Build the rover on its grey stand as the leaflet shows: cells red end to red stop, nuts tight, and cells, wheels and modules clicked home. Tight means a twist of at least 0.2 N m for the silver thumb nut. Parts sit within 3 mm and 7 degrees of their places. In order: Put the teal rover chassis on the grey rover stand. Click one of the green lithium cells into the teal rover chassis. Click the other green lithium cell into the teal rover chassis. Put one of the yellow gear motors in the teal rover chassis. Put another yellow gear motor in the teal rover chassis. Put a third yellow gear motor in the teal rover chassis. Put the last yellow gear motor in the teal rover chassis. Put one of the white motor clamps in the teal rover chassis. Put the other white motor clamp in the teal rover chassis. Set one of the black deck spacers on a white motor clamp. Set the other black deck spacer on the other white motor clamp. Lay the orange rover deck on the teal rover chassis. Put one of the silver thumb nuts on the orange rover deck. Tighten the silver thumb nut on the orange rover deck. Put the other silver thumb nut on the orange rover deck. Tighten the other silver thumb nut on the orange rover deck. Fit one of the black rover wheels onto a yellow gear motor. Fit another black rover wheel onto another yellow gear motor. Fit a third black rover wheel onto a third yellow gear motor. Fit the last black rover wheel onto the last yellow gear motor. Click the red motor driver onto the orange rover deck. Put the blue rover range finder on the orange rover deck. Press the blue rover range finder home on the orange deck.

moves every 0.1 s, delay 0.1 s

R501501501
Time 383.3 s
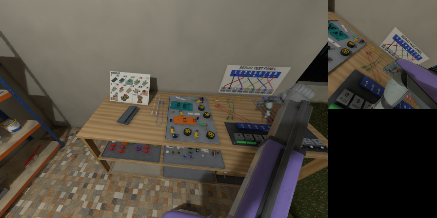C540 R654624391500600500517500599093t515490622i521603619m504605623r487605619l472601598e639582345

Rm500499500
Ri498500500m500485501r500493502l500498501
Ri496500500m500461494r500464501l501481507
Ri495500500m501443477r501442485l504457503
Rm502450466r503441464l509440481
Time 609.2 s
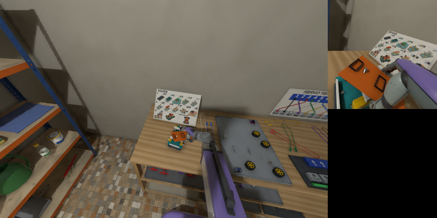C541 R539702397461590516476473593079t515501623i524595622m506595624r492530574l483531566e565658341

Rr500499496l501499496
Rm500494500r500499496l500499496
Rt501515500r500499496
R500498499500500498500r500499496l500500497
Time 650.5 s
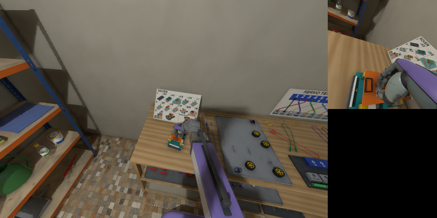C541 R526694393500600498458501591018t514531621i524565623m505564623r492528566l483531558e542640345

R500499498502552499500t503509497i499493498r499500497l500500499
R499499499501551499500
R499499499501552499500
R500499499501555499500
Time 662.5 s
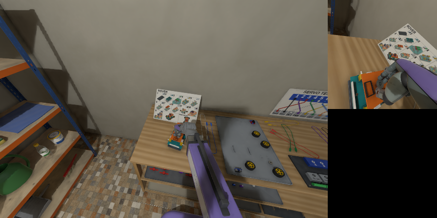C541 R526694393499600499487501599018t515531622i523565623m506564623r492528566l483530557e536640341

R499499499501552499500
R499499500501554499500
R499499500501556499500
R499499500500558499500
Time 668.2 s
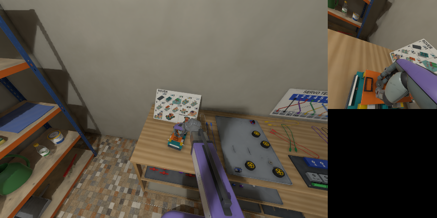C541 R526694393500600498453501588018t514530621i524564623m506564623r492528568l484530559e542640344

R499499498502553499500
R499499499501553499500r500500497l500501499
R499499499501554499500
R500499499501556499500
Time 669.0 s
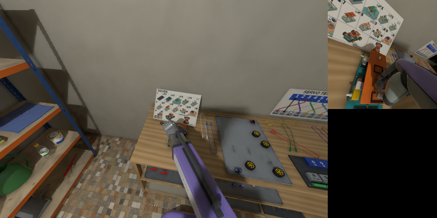C541 R526694393499600500580501560018t514531621i524564623m506564623r492528565l483531557e513640350

R500499499499529499500
R500499500499529499500
R500499500499526500500
R500499499500516500500
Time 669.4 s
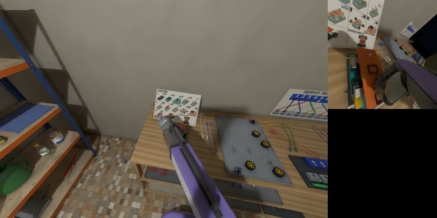C541 R526694393500600500597500523018t514531621i524564623m506564623r492528565l483531557e507641360

R501499499
Rt505510497i498492498r500501498
hold
hold
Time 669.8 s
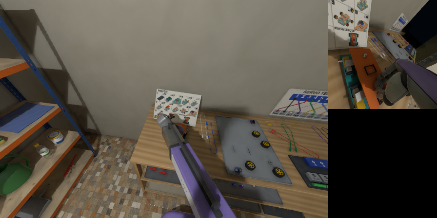C541 R526694393500600501599500514018t514531621i524564623m506564623r492528564l483531557e507641361

hold
hold
R500500500
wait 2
R501500499500499500500t504509497m500495498
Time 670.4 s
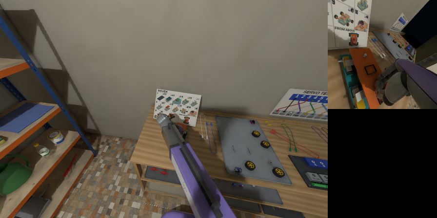C541 R526694393500600500599500514018t514531621i524564623m506564623r492528564l483531557e507641361

R502499498500497500500t502504499i499497499m500498499
R502499499500499500500t499500500i500501500m500501500r500500501
R501500499500502500500t500499500r500500501
R501501499m500501500r500500499
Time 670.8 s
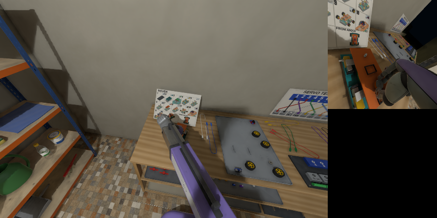C541 R526694393500600500599500515021t513529621i524565623m506565623r493528565l483531557e507641361

R501502499t501499500i500501500m500501500r500500499
R501503500m500501500
R501503500i500501500m500501500
hold
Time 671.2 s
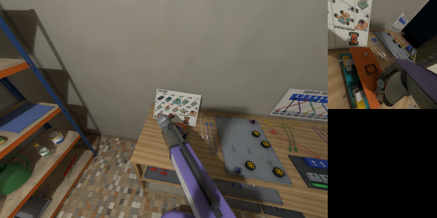C541 R526696393500600500599500515023t514528621i524566623m506566623r493528565l483531557e507642361

hold
Ri500498500m500499500r499503513l499502514
Rt501504501i500495500m500496501
R501499499
Rt501499500i499499500m500495500
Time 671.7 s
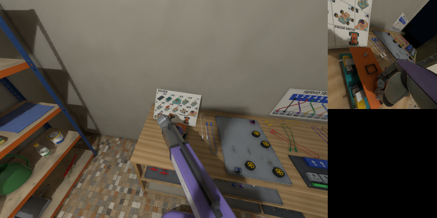C541 R526695393500600500599500515022t514528622i524565623m506565623r492531577l482532569e507642361

Rt501510497i498495499m500495498r500500499l501500500
Rt502521492i498489497m500491495r500499496l501499497
Rt503529488i498485496m500487494l501499496
R500500499500502500500t503524491i498487497m500489495r500499496l502499496
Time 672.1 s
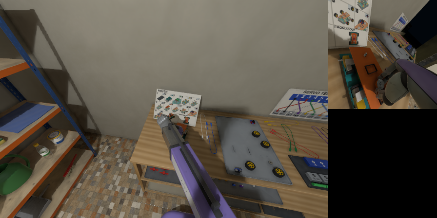C541 R526696393500600500599500515018t514530621i524563623m506563623r492531575l482532567e507642361

R500499500500503500500t503518493i498490497m500492496r500499496l502500496
R500499500500503500500t503520492i498488497m499491496r500499496l501500496
R500499500500503500500t504523490i498486496m499489495r500499496l501499496
R501499500500508500500t505525489i498485495m499487494r500499496l500499496
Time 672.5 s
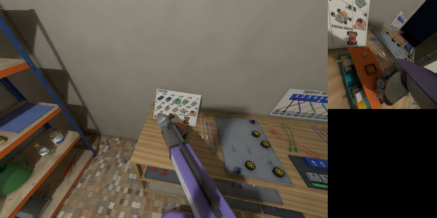C541 R526696393500600500599500510018t513531621i524564623m506563622r492529571l483531562e506642362

R501499500500512500500t504522491i498486496m500489495r500499496l500500496
R501499500500515500500t505524490i498485496m500488495r500499496
R501499500500516501500t507525489i497485496r500500496l500500498
R501499500500517501500m499487494r500500496
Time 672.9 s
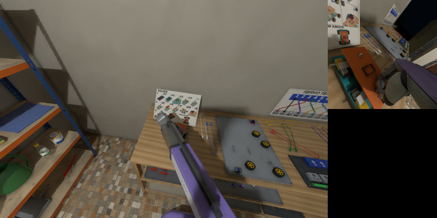C541 R526696393500600500600500492017t512531621i525563623m506563622r492528566l483531558e506642368

R501499499500516500500
R501499499500516500500
R501499499500516500500t507521491i498487496m500489495r500500498
R501499499500516500500t507524490i497486496m500488495
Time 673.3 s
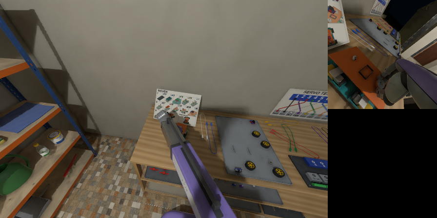C541 R526696393500600501595500469017t513531621i524563623m505563622r492528564l483531557e506642373

R501499499500516500500t507525489i497486496
R501499499500516500500
R501499499499515501500
R501499499499510501500
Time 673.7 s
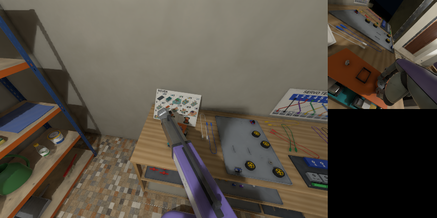C541 R526696393500600500586500450017t513531621i524563623m505563622r492528564l483531557e507642379

hold
hold
R500499499500494500500t505519493i498489497m500490496
R500499499500487500500t502507498i499496499m500497499r500500499
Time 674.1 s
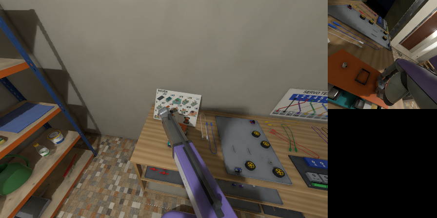C541 R526696393500600500586500449017t513531621i524563623m505563622r492528564l483531557e507642380

R500499499501483500500t500499500i500501500m500501500r500500501
R501499499501482500500r499500500
R501499499500477500500t499499500m500501500r500500499
R501499499500471500500i500500499r500500499
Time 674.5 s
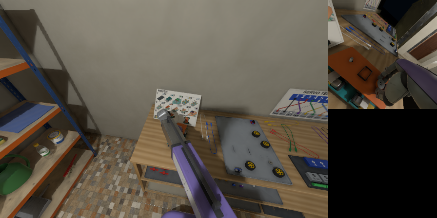C541 R526695393500600500596500474022t514529622i524565623m505565623r492528565l483530557e506642373

R501499499501468500500t499498500i500502500m500502500
R501499498501469500500
R501499498501479500500t499498499
R501499499
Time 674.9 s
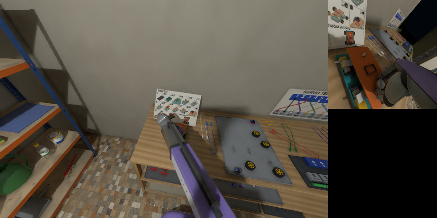C541 R526695393500600500599500513025t514527621i524567623m505567623r492528565l483530557e507642362

Rt499499500r500500501l500500501
hold
hold
Rt502502501i500496500m501497500r499503513l500502513
Rt502504501i500495500m501495500
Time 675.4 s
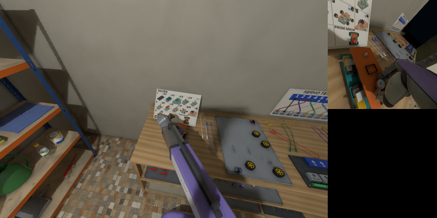C541 R526695393500600501599500514025t514526622i524566623m506566623r492529569l483530561e507642361

Rt501504500i500494499
Rt501505500i499499500m500500499
Rt501506498i499497499m500497498r500500499
Rt502517494i498491498m500491496r500499496l500500498
Rt503525489i498485496m499485494l501499496
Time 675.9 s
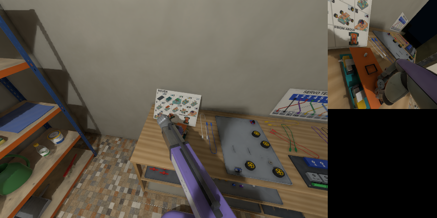C541 R526696393500600501599500514018t515530622i524563623m506564622r492531577l482532568e507642361

Rt503527488i498484495m499485494r500499496
Rt503526489r500499496l502499496
R500499499500502500500i497485496r500499496l501500496
R500499499500503500500r500499496l501500496
R500499499500503500500r500499496l501499496
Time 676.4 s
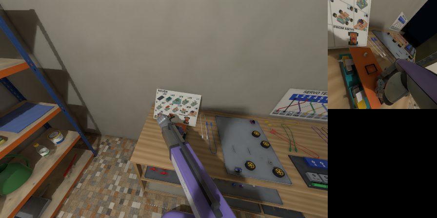C541 R526695393500600500599500512017t515531622i524563623m506563622r492529572l483531562e507642362

R500499499500505500500r500499496l501500496
R500499499500510500500r500499496l500500497
R500499499500514500500r500499496
R500499499500516500500
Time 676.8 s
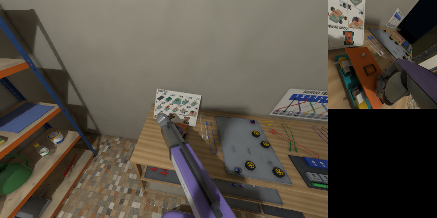C541 R526695393500600501600500500017t513531621i524562623m506563622r492528567l483531558e506642365

R501499499500516500500r500500497l500500499
R501499499499516501500
R500499499499516501500
R500499499500517500500t507524490i497487496m499487494r500501498
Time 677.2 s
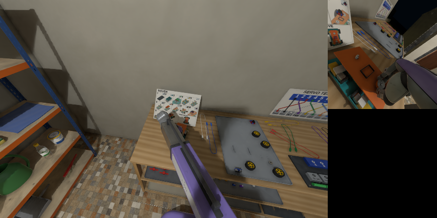C541 R526695393500600500598500478016t512531621i524562623m506564623r492528565l483531557e506642371

R500499499500517500500t507523491
R500499499500516500500t508522491m500487495r500501498
R500499498500514501500t508524489i497486496m500486494
R500499498500510501500t509526489m500485494
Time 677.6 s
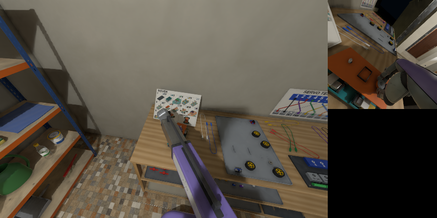C541 R526695393500600500590500457017t511531621i524562623m506564623r492529564l483531556e506642377

R500499499500507500500
R500499499500506500500i497485496m499484493
R501499499500506500500t510525489
R501499498500506501500
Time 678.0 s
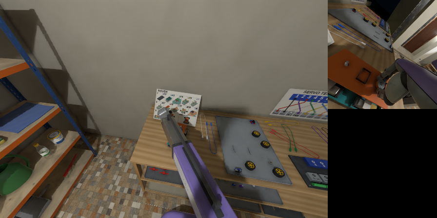C541 R526695393501600500586500450016t511531621i525561623m506564623r492529564l483531556e507642380

R500499498t511522491i497489497m499486494
Rt511520492i497490497m500488495
R500499499500501500500t512518493i497491497
Rt512517494m500489496
Rt511517494i497492498
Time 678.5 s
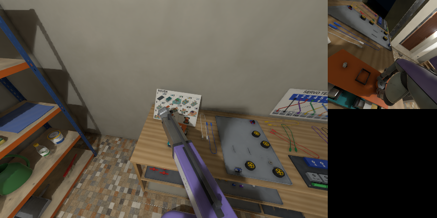C541 R526695393500600500585500447017t512531621i525561623m506564623r492529564l483531556e507642380

Rt508513496i498494499m499492497
R500499498500494500500t501505499i499498500m500497499
R500499498500487500500t494498500i501501500m501501500r500499500
R500499497500484500500i500502501m501502500r500500501
